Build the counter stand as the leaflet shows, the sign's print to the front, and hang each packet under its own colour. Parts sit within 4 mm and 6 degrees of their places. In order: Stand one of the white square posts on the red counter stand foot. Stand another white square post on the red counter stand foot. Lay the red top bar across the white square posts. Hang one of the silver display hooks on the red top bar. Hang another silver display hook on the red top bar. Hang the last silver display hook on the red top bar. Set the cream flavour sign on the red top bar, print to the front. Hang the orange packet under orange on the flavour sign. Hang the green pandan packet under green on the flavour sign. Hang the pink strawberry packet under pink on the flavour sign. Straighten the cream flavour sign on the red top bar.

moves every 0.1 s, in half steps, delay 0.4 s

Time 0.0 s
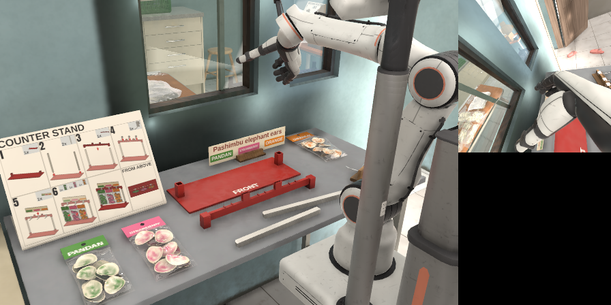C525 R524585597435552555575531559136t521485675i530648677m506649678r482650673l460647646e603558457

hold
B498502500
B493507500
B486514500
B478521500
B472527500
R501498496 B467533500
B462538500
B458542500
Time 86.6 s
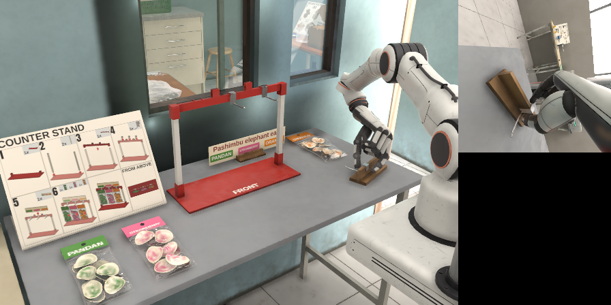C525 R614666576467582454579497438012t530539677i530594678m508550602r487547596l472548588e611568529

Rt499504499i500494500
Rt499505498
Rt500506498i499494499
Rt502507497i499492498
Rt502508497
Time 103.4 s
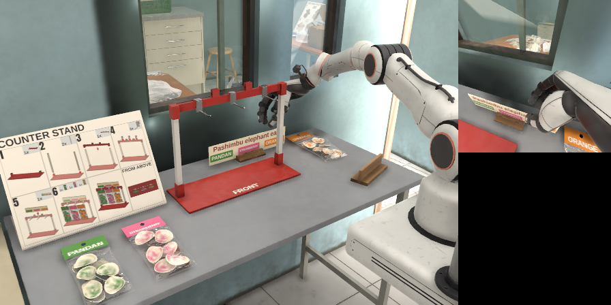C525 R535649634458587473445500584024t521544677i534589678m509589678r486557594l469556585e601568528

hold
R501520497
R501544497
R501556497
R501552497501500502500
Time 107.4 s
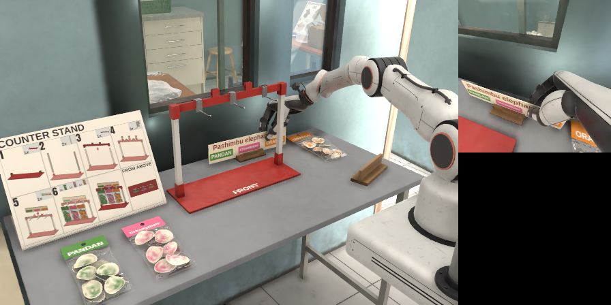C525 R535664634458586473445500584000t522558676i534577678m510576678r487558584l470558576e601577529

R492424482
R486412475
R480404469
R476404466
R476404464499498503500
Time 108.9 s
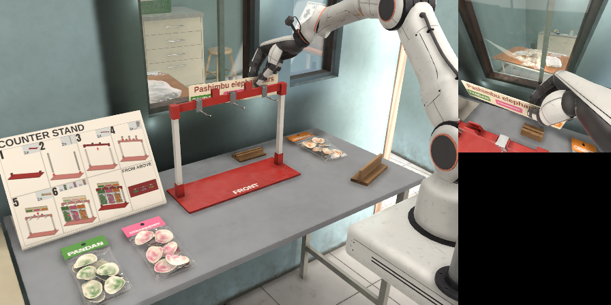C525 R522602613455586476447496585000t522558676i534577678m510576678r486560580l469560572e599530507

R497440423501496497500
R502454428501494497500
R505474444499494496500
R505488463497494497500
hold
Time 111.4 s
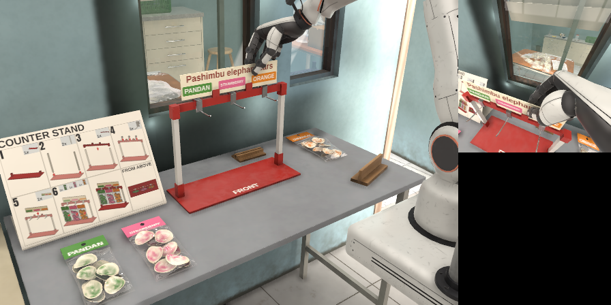C525 R519586585458587476443495582000t523558677i534577678m511575678r485560580l469560573e602511482

R494498508494498495500
R488500516491498492500
R490502514494500495500
R499500503
R507498489508500504500
R511500482513500508500
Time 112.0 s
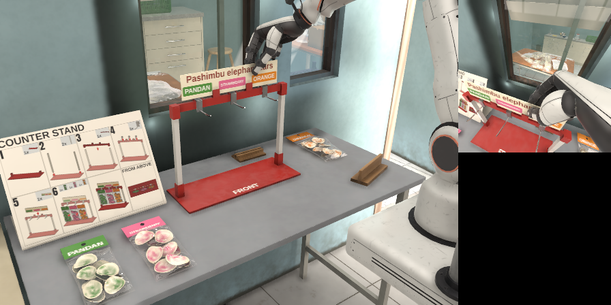C525 R518586586459588474442498582000t522558677i534577678m509575678r485560580l469560573e601512483

R512500484511500507500
hold
hold
hold
Rt501520493i498491496m499489494
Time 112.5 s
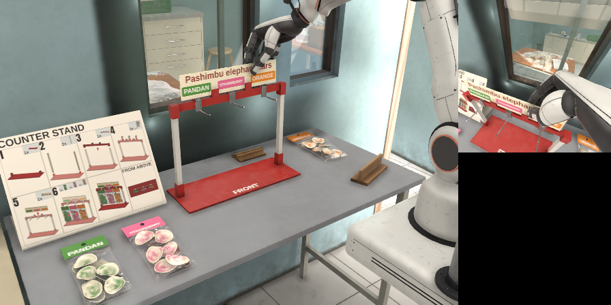C525 R518586586459588475442496581000t522557677i534577678m509575678r485560580l469560573e602511483

Rt500507498i499497499m500496498
Rt500499500i500501500m500501500
Rt500499500i500501500m500501500
Rt500498500i500502500m500501500
Rt500498500i500502500m500502500
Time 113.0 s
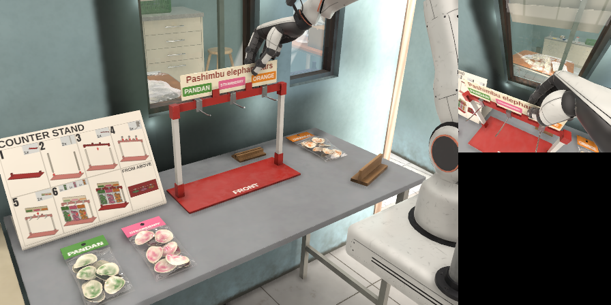C525 R518586586458588477442493581000t522557677i534577678m509575678r485560580l469560573e602511482

Rt500495500i500505500m500507500r500499502l500499502
Rt499493500i500507500m500509500r501496504l500500504
Ri500505500r500498508l500498505
Rr500499506l501497508
Rr500500504
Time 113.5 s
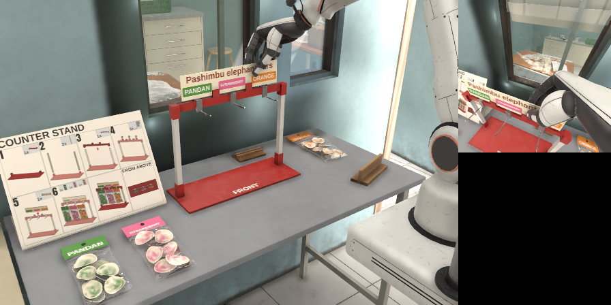C525 R518587586458588477442494581004t522554677i534580678m509578678r485560580l469560573e602511482

Rr500500503l501498504
Rr500500503l501500502
Rr500500503l501500502
Rr500500503
Rr500500503
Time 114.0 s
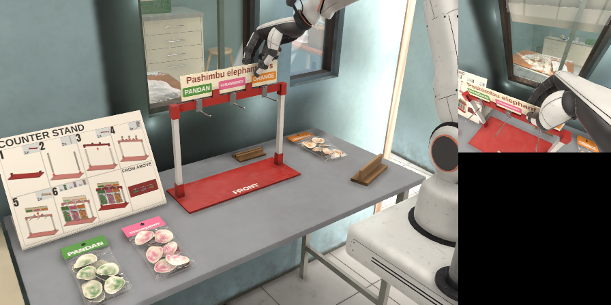C525 R518587586458588477442494581017t521547677i534586678m509586678r486557588l469556582e602511482

hold
hold
Rr500500501
R501494497t500498500i500502500m500502500
R501476497t500492500i500508500m500507500
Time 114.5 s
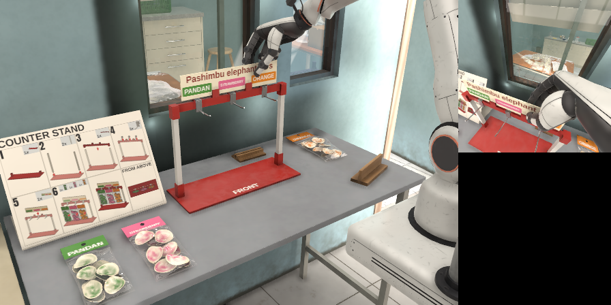C525 R518586586458588477442494581017t521547677i534586678m509586678r486557593l470556584e602511482

R502458499t500487499i500513500m500513499
R505450503499504498500t500484499i500516500m500516499
R511450509497510497500t500483500i500517500m499517500
R525454526496520493500t500482500i500517500m499517500
R542460545494528489500t500482500i500517500m500517500
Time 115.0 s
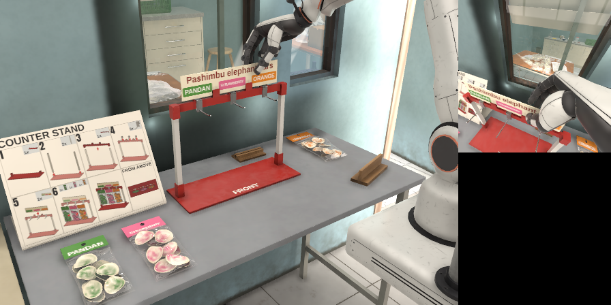C525 R518583586458588477442493581027t521542677i534591678m509591678r486557594l470556584e602510481

R556474558494530487500t500482500i500517500m500517500
R563492560493530485500t500483500i500517500m500517500
R567510558493532485500t500483500i499516500m500517500
R568520556495532485500
R565538553495532483500i500505500
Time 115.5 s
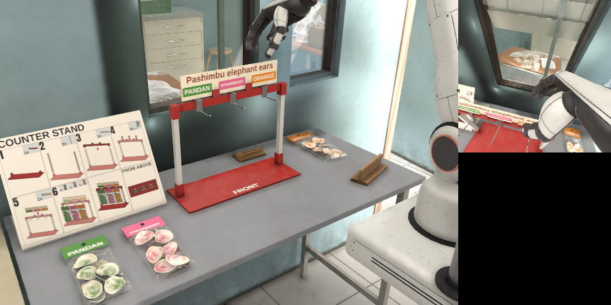C525 R525571594459589481457500590083t521515677i534619678m509619678r486557594l470556584e603510480

R560550550493532483500
R555564548493532483500
R554572544495532483500
R551578541495530483500
R548582537495532485500
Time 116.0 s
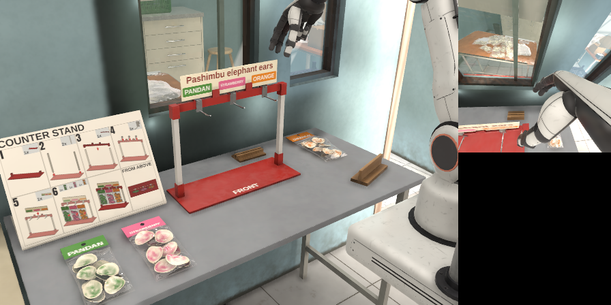C525 R543577610467593485487511599122t521495677i534638678m509638678r486557594l470556584e603513487

R545584536495532485500
R542586533497532484500
R539590532497532484500
R536592528497532484500
R535594524499532484500
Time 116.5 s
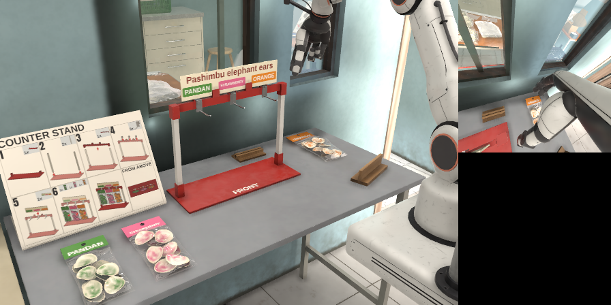C525 R558598622475596487519518597122t521495677i534638678m509638678r486557594l470556584e601520496

R533594525501532485500
R533594523501532485500
R534596521501532485500
R533598519503532484500
R533596517506532486500
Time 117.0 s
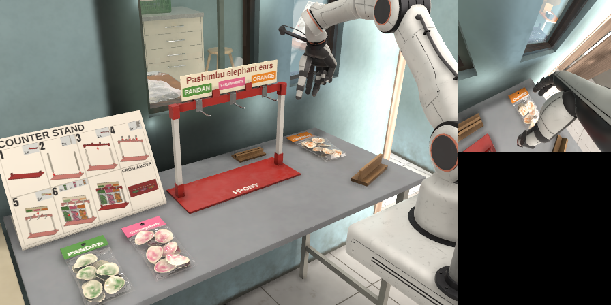C525 R569622631484598490550516585122t521495677i534638678m509638678r486557594l470556584e597532507

R534594514506530486500
R533590512506528487500
R524572509507522489500
R516550503506516492500
R508524499503508495500
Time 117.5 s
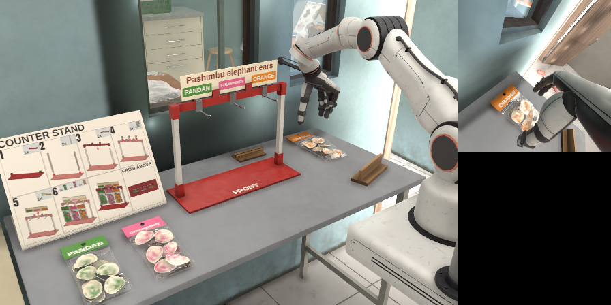C525 R579648637495600496575507566122t521495677i534638678m509638678r486557594l470556584e592550518

hold
hold
hold
hold
R499520496
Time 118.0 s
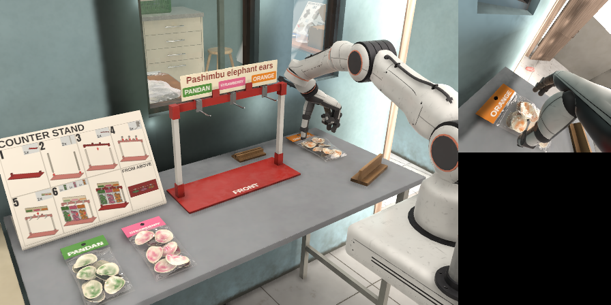C525 R585662640501600500585499553122t521495677i534638678m509638678r486557594l470556584e589565524

R499542496500502500500
R501552496
R501548496
R501538496
R499526498
R499512498
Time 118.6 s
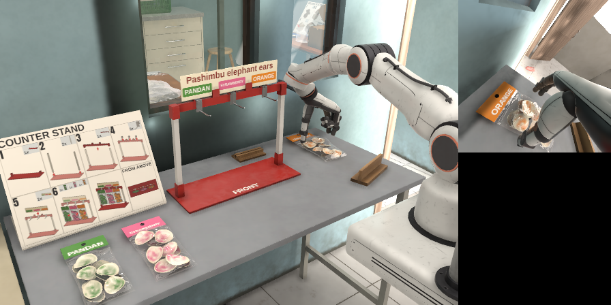C525 R584667639501600500585499553122t521495677i534638678m509638678r486557594l470556584e589569524

hold
R501508497
Rt501500500
Rt501504500i500498500m501496501
R501504496t501506500i500496500m501494501
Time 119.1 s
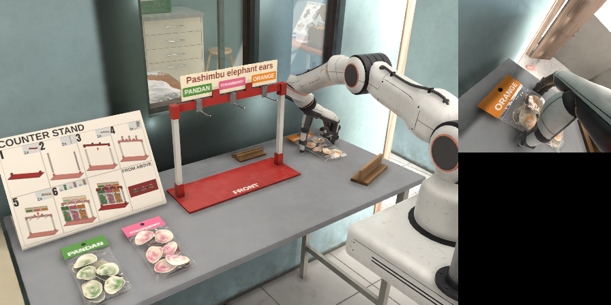C525 R584675639502600500585498553122t521495676i534638678m509638677r486557594l470556584e588574525

R501502496i500496500
Rt500507501i500496500
Rt500507501i500496500m500495500
Ri500496500m500495500
Rt500501500i500501500m500495500
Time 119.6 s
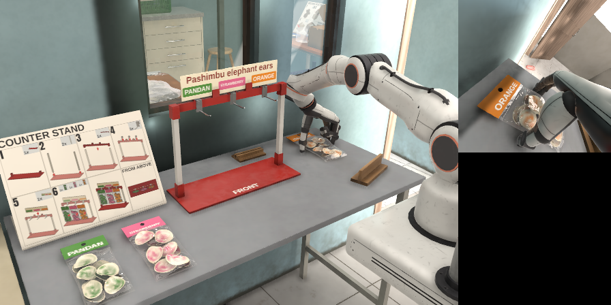C525 R584675639502600501585498553119t521496676i534636678m509637678r486557594l470556584e588574525

R501504497i500501500m500495500
Rm500495500
Rt500504500i500499500m500499500
Rt501510501i500496500m500497500r500500497l500500498
R501502496t501516501i499493500m500494500r500500496l501500496
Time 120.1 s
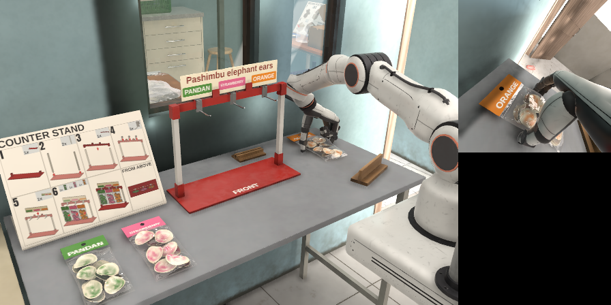C525 R584675639501600500585498553112t521499676i534632678m509632678r486557594l470556584e588574525

R501500496t501518502i499493501m500492501r500500496
Rt501518501i499492501m499491500r500500496l501501496
Rm499490500r500500496l501501496
Rr500500496
Rr500501496l500501497
Rr500501496l500501497
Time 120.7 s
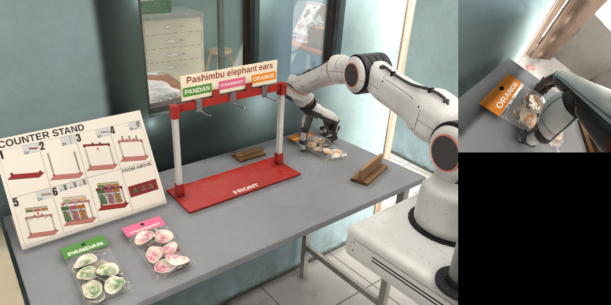C525 R584675639501600500585499553108t521501677i534631678m509630678r486557590l470556581e588574525

hold
R501498497t500517501r499501497l500501497
R501476497
R501452497501500502500r499502498l500501498
R502434493502496512500
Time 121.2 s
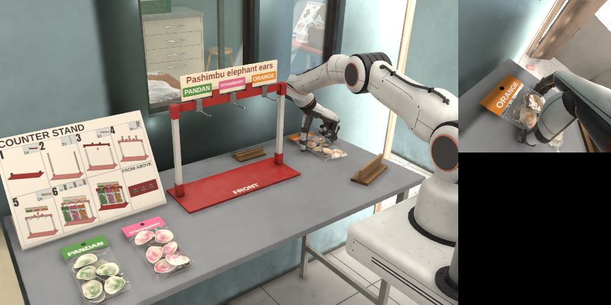C525 R584675639501600500585499553108t521501677i533631678m509630678r486558584l470558576e588573525

R504432486501494523500
R506430479503492530500r500502498
R504432473507492536500
R502440466510492537500
R500450460511494534500
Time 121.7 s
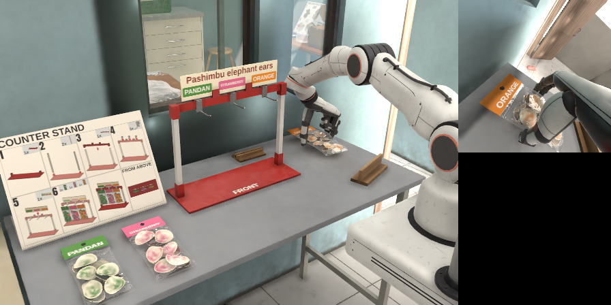C525 R584667639498600501584501554108t521501677i533631678m509630678r486559581l469559572e590565524

R499460458512494532500
R496464455516496531500
R496470453517498528500
R493474452521498525500
R495478451522498522500
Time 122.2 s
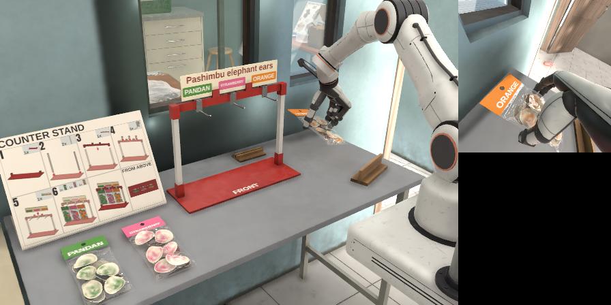C525 R582651632468594507576521561108t521501677i533631678m509630678r486561579l469559572e601537513

R494480449521498521500
R492482450521498521500t499517500i500492500m501491499
R492484450521498521500
R491488451521498521500
R484490449520496523500
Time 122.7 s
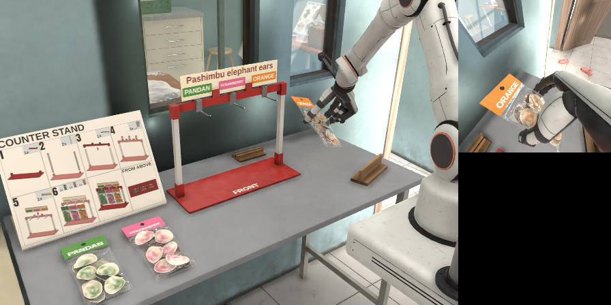C525 R579642620446581522568527568108t521501677i533631678m509630678r486561579l469559572e607521499

R486490450520496523500
R489490451519496521500
R489494453519496521500
R487496454519498521500t502518501m499491500
R484498455519500521500
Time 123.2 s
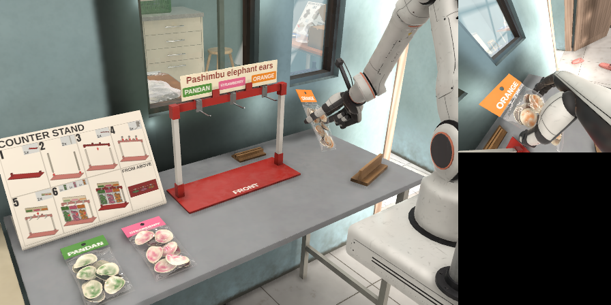C525 R577637608431563536562524575108t520501676i534630678m510630678r486561579l469559572e610514490

R479498454519502519500
R477500453518506517500
R473502454519508515500
R471504455519510513500
R469504455519510513500
